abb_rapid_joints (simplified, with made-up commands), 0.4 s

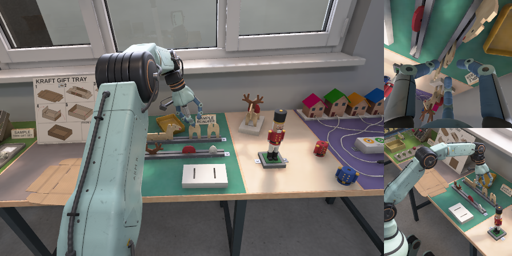R joints 12 34 59 -16 73 -1, 602 -200 107, -3 -31 -95, 99 -11 0, 39, tips 0 -28 147, 24 14 146, -24 14 146. Torso joints 61. Base. Camera -144 -137 537, 84 -6 -53, -11 -99 -5
MoveAbsJ [11.9,34.3,58.6,-16.1,72.8,-0.6], v10, fine, tool0;
g_MoveTo 39.3;
Set_thumb [0.0,-27.5,146.6];
Set_index [24.3,14.0,146.3];
Set_middle [-23.6,13.8,146.3];
Set_torso [60.6];
Set_base [0.0,0.0,0.0];

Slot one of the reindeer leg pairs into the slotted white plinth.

MoveAbsJ [12.1,34.4,59.5,-16.1,71.7,-0.4], v10, fine, tool0;
g_MoveTo 33.7;
Set_thumb [0.0,-22.5,146.6];
Set_index [20.3,12.0,146.3];
Set_middle [-19.6,11.8,146.3];
Set_base [0.1,0.0,0.0];
